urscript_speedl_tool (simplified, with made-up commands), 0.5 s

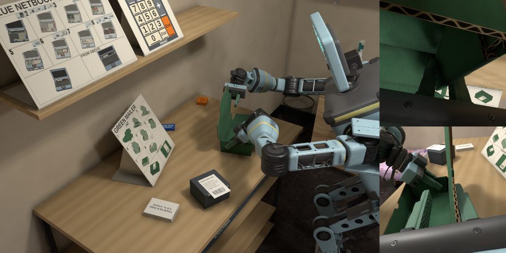R 178 922 1585, -26 21 -94, -96 -7 25, 36. L 153 1033 1396, -64 76 14, -25 -3 -97, 18. Base. Camera 1075, -1 55 83, 100 2 0

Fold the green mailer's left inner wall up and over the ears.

right: speedl(in_tool([0.000, 0.000, 0.000, 0.00, 0.00, 0.00]), a=5)
right: rq_move(173)
left: speedl(in_tool([0.020, 0.000, 0.023, -0.14, -0.01, 0.13]), a=5)
left: rq_move(227)
set_base([0.000, 0.000, 0.000])
